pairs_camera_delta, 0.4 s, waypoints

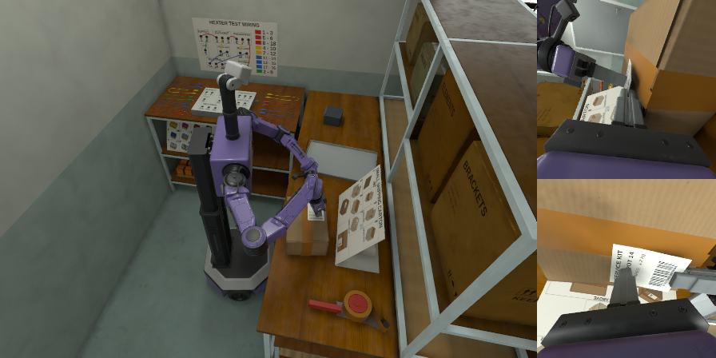R 231 161 1430, 23 63 74, -29 -69 67, 0. L 226 100 1492, 6 81 -59, 2 59 81, 0. Base. Camera 1276, -1 -69 -72

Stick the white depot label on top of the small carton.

R: position x=+0 y=+3 z=+4 rotation rx=+0.1 ry=+0.0 rz=-0.1 grip=+1 | L: position x=+0 y=+0 z=+0 rotation rx=+0.0 ry=+0.0 rz=+0.0 grip=-1
